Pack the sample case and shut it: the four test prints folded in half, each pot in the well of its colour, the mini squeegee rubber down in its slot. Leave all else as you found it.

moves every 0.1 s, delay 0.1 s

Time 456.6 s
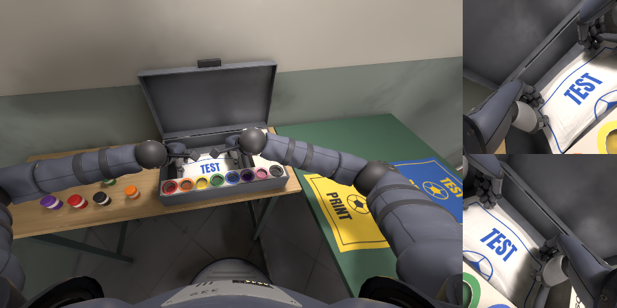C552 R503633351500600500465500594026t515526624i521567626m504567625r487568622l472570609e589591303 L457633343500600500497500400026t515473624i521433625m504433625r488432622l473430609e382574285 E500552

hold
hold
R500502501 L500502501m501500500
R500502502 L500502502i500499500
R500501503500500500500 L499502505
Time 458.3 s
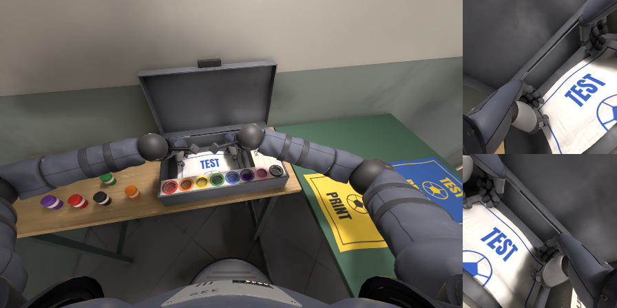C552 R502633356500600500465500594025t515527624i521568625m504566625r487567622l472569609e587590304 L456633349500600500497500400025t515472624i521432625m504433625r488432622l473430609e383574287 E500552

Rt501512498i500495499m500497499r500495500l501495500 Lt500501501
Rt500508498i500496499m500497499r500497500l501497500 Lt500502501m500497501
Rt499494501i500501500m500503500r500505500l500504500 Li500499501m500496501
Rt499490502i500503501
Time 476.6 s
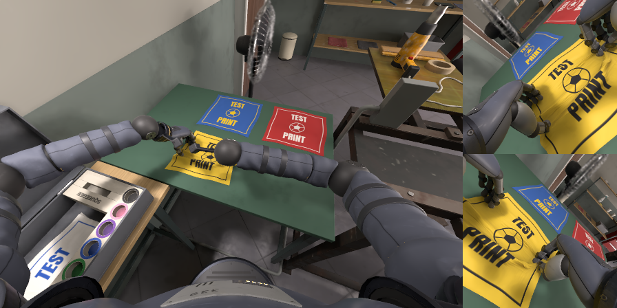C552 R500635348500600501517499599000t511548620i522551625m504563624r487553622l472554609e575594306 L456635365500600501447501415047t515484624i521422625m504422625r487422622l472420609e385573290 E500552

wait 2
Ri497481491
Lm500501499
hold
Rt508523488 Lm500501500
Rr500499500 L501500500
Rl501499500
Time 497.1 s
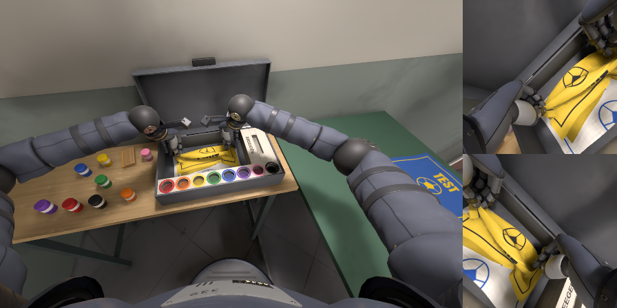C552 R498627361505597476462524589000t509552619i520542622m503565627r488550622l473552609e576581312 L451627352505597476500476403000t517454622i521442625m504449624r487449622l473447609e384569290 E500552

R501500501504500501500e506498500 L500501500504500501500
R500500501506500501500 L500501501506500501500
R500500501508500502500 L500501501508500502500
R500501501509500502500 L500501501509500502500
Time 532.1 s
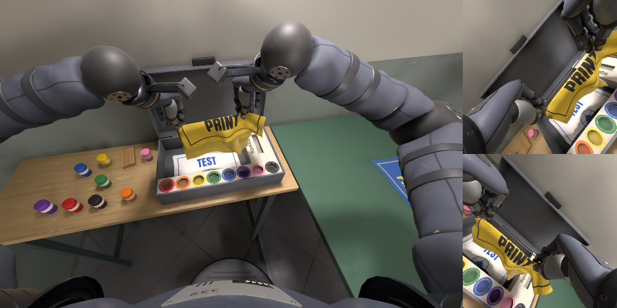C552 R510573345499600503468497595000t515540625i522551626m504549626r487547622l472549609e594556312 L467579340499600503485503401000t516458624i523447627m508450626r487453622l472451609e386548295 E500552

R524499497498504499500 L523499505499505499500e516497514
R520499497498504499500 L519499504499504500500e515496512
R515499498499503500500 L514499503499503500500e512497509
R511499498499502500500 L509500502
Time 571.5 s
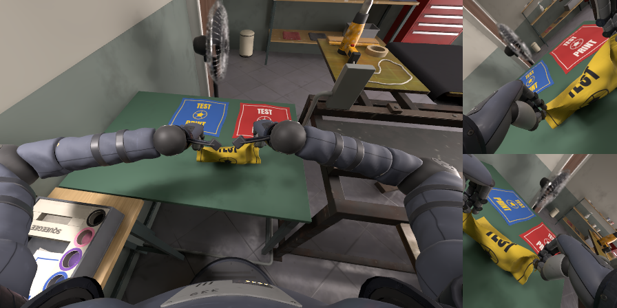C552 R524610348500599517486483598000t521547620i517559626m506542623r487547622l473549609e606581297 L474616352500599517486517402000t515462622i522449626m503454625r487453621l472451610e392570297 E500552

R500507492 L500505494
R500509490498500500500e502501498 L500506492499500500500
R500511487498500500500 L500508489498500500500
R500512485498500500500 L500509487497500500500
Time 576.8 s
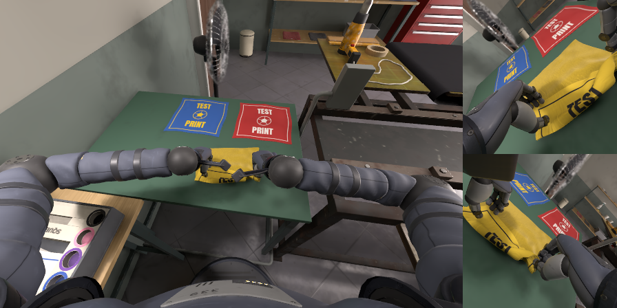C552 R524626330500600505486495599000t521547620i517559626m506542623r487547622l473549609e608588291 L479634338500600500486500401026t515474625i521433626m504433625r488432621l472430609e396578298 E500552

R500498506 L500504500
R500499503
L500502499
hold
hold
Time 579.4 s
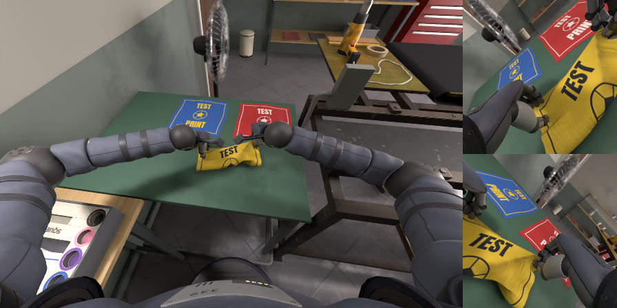C552 R525625363500599514486486598000t521547620i517559626m506542623r487547622l473549609e603585298 L475635360500600500486500401026t516473625i521431625m505432625r488432621l472430609e398575301 E500552

R500500501 L499502501t498501499
Li500500501
Li500499500
Lt500501500i500500499
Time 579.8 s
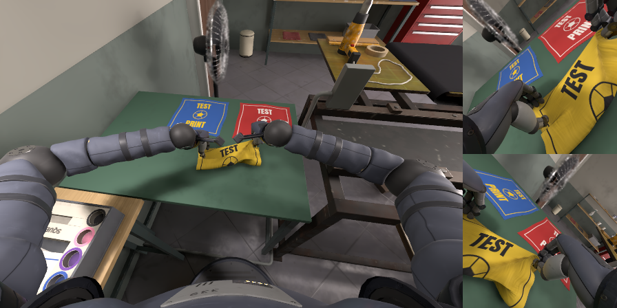C552 R525625364500599514486486598000t521547620i517559626m506542623r487547622l473549609e603584299 L475634361500600500486500401027t514474624i521432626m504432626r488432621l472430609e399575301 E500552

hold
Lt501500501m500498500
Lt501499500i500501500m500501500r500505500l500505500
L499502500t502492498i500505499m500503499l500506500
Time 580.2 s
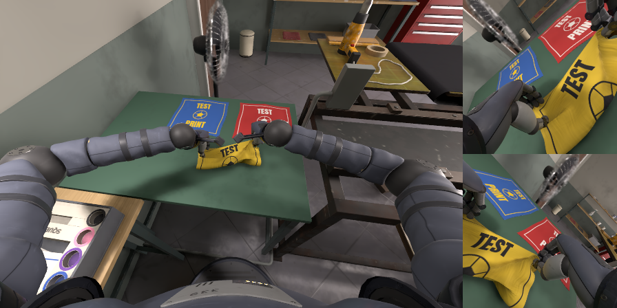C552 R525625364500599514486486598000t521547620i517559626m506542623r487547622l473549609e603584299 L475635361500600500486500401027t514474624i521432625m504432625r488433621l472431609e398575301 E500552

R500502500499500500500 Lt502486496i500508498m500505498r500505500
R500504500 Lm500504499
R500506500498500500500 Lt501494499i500504500
R501507500497500500500 Lt500501501i500500501r500502500l500502500
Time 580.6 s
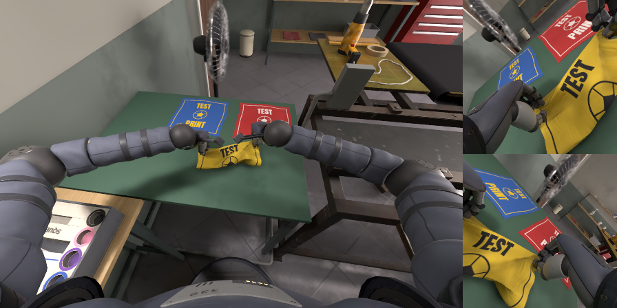C552 R525627364500599512486488598000t521547620i517559626m506542623r487547622l473549609e602584299 L475635361500600500486500401008t516461621i521439623m504437624r488438621l472436609e399575301 E500552

R501509500497500500500 Lt499505502
R500511499497500500500 Lt499505502m500501501r500503500l500503500
R500511499497500500500 Lt499505502
R501509500497500500500 Li500498501
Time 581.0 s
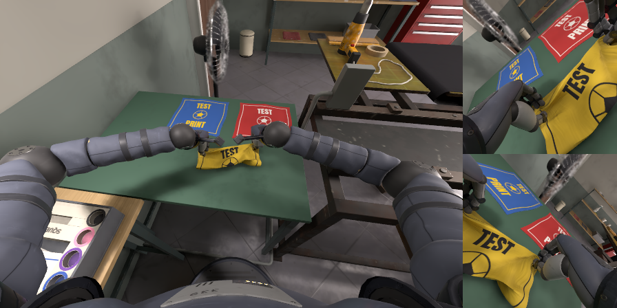C552 R526630363500600508486492599000t521547620i517559626m506542623r487547622l473549609e602585299 L475635361500600500486500401013t515466623i521439624m504437625r488440621l472439609e398575301 E500552

R501506500 Lt500503501r500501500l500501500
R501504500498500500500 Li500499501r500501500l500501500
Lm500501500
Lr500501500l500501500
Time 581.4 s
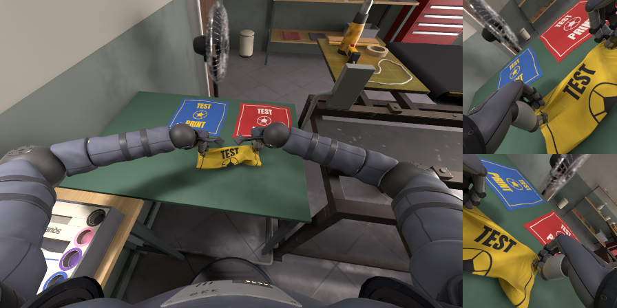C552 R526633363500600505486495599000t521547620i517559626m506542623r487547622l473549609e601586299 L475635361500600500486500401015t515468624i521439625m504437625r488442621l472440609e398575301 E500552

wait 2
Lr500501500
Rt498519490i502480492m499496498r500502500l499502500
Rt496503498i502492496m499508501r500508500l498509501
Rt494483503i503506499m500520503r499518500l499516501
Rt494476504i503511500m499525503r500518500l500518500
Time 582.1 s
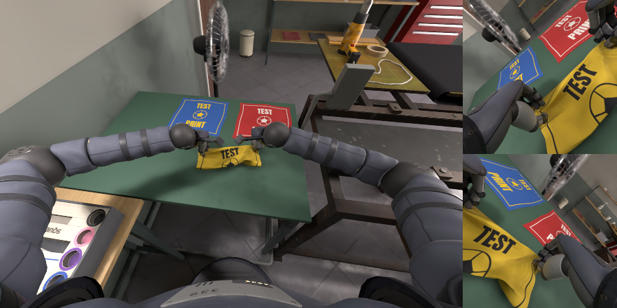C552 R526633363500600505486495599000t521546620i519561625m505548623r487554622l471557610e601585298 L475635361500600500486500401015t515468624i521439625m504438625r488443621l472441609e398575301 E500552

Rt493473504i502511500m499520502r501512500
Rt497485502i501507500m499513500r501509500l501507499
Rt499496500i501501499m500506500l501505499
Ri500499500m500502500
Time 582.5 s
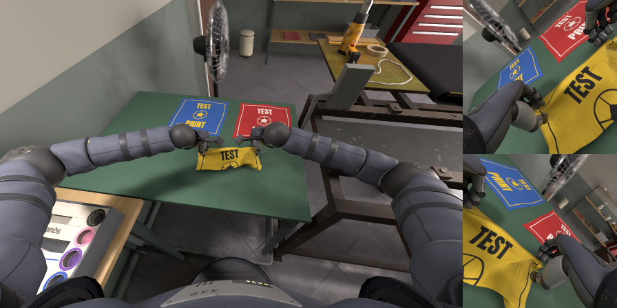C552 R526633363500600505486495599034t514521624i521571625m504570625r488569622l472570609e601585298 L475635361500600500486500401015t515468624i521439625m504438625r488443621l472441609e398575301 E500552

Rt501502500
Rl500501500
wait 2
R500498500t500499500i500501500m500501500r500501500l500501500 L500499500t500502500i500498500r499499501l500499500
R499494500499500500500t500497500i500503500m500503500r500503500l500503500 L500495500t500503500i500497500m500498500r499495501l500496500
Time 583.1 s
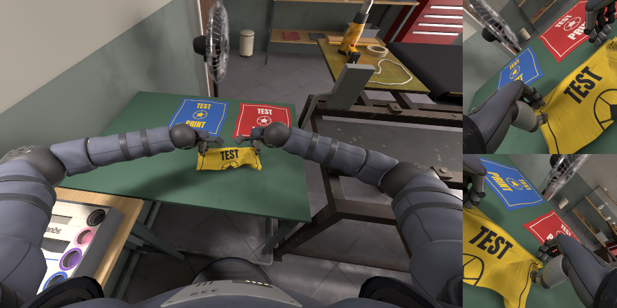C552 R526633363500600505486495599031t515523624i521570625m504570625r488571622l472573609e601585298 L475634361500600500486500401016t515469624i521438625m504438625r488443621l472441609e398575301 E500552

R500490501498500500500 L500490500t500509501i500490501m500491501r500491500l500491500
R500487499497499500500t500496500i500504500m500504500r500503500l500504500 L500486499t500504500i500495500m500494500r500491499
R500486494497500500500t500496500i500504500m500504500r500503500l500504500 L500484495t500511500i500489500m500489500r501489500l501487500
R499487488498500500500r500503500 L500484490t500502500i500498500m500498500r500493500l501494500
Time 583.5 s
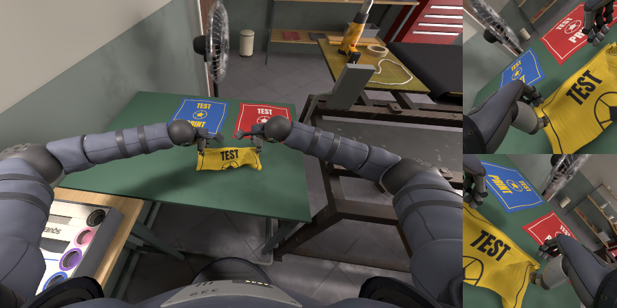C552 R526628363500600502486498599039t515520624i521574626m504574625r487574622l472576609e601584299 L475630360500600500486500401028t515475624i521431625m504431625r487434621l472432609e398573301 E500552

R498491483t500497500i500503500m500503500r500503500l500503500 L499488486t500508500i500492500m500492500r500489500l500489500
R498495479t500497500i500503500m500503500r500504500l500503500 L499493483t500503500i500497500m500497500r500494500l500495500
R498497478t500497500 L499496482t500506500i500494500m500494500r500493500l500493500e494497496
R499497479t500497500i500503500m500503500r500503500l500502500 L499497482t500503500i500498500m500498500r500498500l500498500e494497496
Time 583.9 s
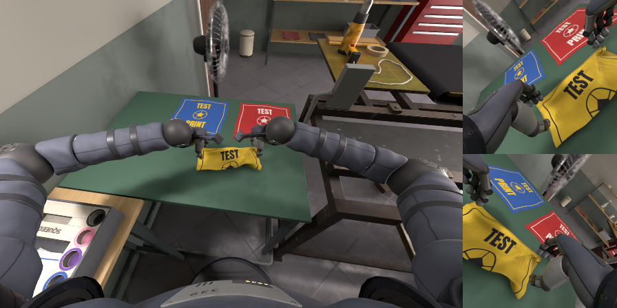C552 R525625355500600500486500599046t515516624i521578626m504578625r487578622l472580609e603583299 L475626354500600500486500401043t515482624i521424625m504424625r488424622l472422610e396572300 E500552

R499498481 L500497484t500504500i500497500m500496500r500496500l500497500e495498497
R499499484l500502500e504498498 L500497487t500503500i500497500l500498500
R499499488 L500497491
R499499492 L499498494
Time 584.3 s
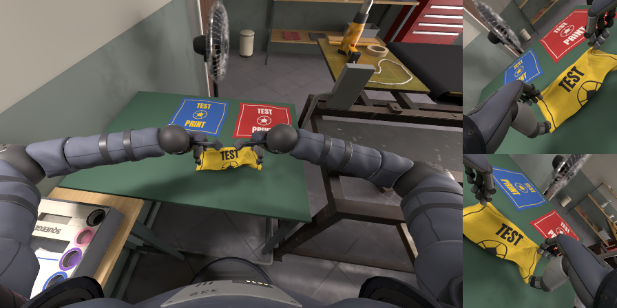C552 R525624347500600501486499599051t515514624i521580625m504580625r487580622l472583609e606583297 L474624347500600500486500401051t515486624i521420625m504420625r488420622l472418610e393571298 E500552

R500500495 L499500496
L500500499
hold
hold
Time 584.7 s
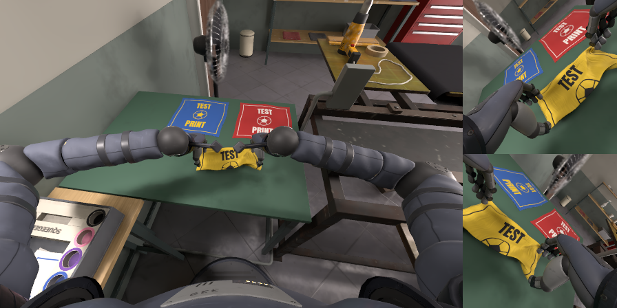C552 R525624346500600500486500599051t515514624i521580625m504580625r487580622l472583609e606583297 L474624346500600500487500401052t515486624i521420625m504420625r488419622l472418610e393571298 E500552

R500501499t500505500i500496500m500496500r500496500l500495500 L501501498t500495500i500504500m500504500r500504500l500502500
R500503498500501500500i500495500m500490500r500495500l500494500 L500503496t500494500i500511500m500510500r500510500l500510500
R500505497t500505500i500495500m500495500r500495500 L500505494i500507500m500505500r500505500
R500505496500501500500t500504500i500495500m500495500r500494500l500494500 L500506493t500496500i500506500m500505500r500505500l500503499
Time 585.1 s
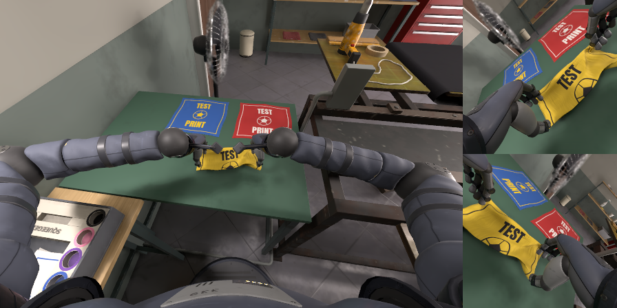C552 R525625345500600500487500599042t515518624i521576626m504574625r487576622l472578609e606583296 L474625345500600500486500401041t515482624i521426626m504426625r488425622l472424610e393571298 E500552

R501507494501501500500t500504500i500495500m500497500r500495500 L501507491501500500500t500496500m500503500r500503500l500502499
R501509493501502500500t500504500i500496500 L501509489i500502500l500501500
R501510494m500499500 L501510489t501500500m500501500
R500511495500501500500t501513497i500493498m500496499 L500511492t501493499i500505499m500502499
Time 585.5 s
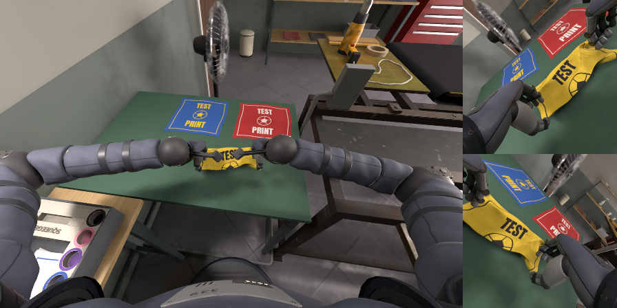C552 R525629343500600501489499599033t515522624i521571626m504570625r487571622l472573609e606586295 L475629341500600501486501401033t515478624i521430626m504430625r488429622l472427609e392574296 E500552

R500512497t500504499i500497499m500499499 L500511495t500498500i500501500m500501500
R500512499t500499500i500501500m500500501 L500512498t500494499i500503499m500502499
R500511499m500502501 L500510499t499501500i500498500m500499500
R500508500 L500508500
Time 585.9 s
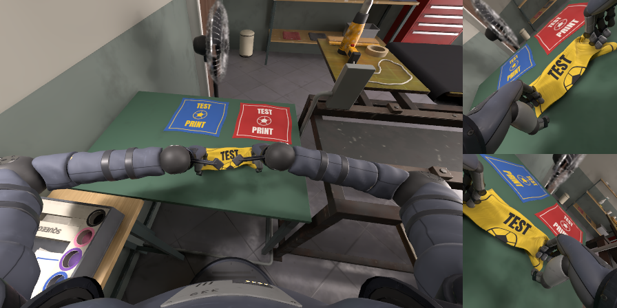C552 R525633342500600501489499599027t515526624i521568625m504569625r487571622l472573609e606588293 L475633339500600501486501401027t515474624i521433625m504431625r488429622l472428609e392576295 E500552

R500505500 L500505500
R500504500 L500504500
Lm500499501
R500502500500500500500 L500502500500500500500i500498501
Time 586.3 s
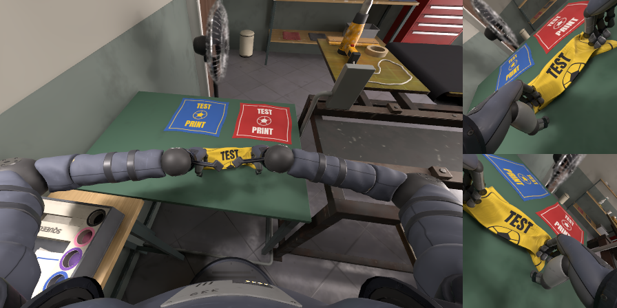C552 R525635342500600502489498599030t515524624i521570625m504570625r487571622l472573609e606589293 L475635340500600502486502401029t515476624i521432625m504431624r488429622l472428609e392577295 E500552

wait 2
Rt500504500i500496500m500496500r500494500l501495500 L500503501t500497501i500504501m500504501r500505500l500505500
L500503502i500504500
R500502501m500495500r500494500l500495500 L500503502t500496500i500505500m500504500r500505500l500505500
Rt500503500i500496500m500495500r500494500l500495500 L500503501t500495500i500506500m500505500r500505500l500506500
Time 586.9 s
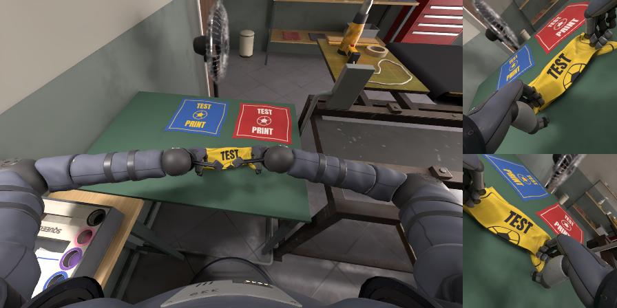C552 R525635342500600502489498599025t515527624i521567625m504568625r487567622l473570609e606589293 L475635340500600502486502401025t515474625i521435626m504434625r488433622l472431609e392577295 E500552

R500502500t500503500i500496500m500495500r500494500l500495500 L500503501t500494500m500505500r500505500l500506500
R500502500i500496500m500495500r500494500l500495500 Li500506500r500505500l500506500
R500502500t500503500i500495500m500495500r500494500l500495500 L500503500t500495500i500507499m500505500r500505500l500506500
R500502500t500503500i500495500m500495500r500494500l500495500 L500503500t500494500i500508499m500505500r500505500l500506500
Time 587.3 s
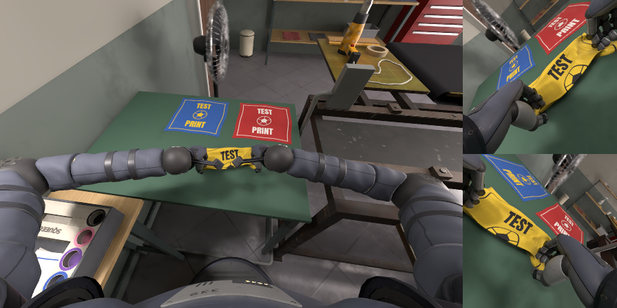C552 R525635343500600502489498599018t515530624i521564625m504563625r487560622l472564609e606589293 L475635341500600502486502401015t515469625i521439626m504438625r488439622l472438610e393577295 E500552

Rt500503500i500495500m500495500r500494499l500495500 L500504500t500494500i500503499m500505500r500505500l501506500
R501502500t500503500i500495500m500495500r500494499l500495500 L500503500t500494500m500505500r500505500l501506500
Rt500504500i500494500m500495500r500494500l500495500 Lt500494500m500505500r500505500l500506500
Ri500494500m500495500r500495500l500495500 Lt500494499m500505500r500505500l500506500
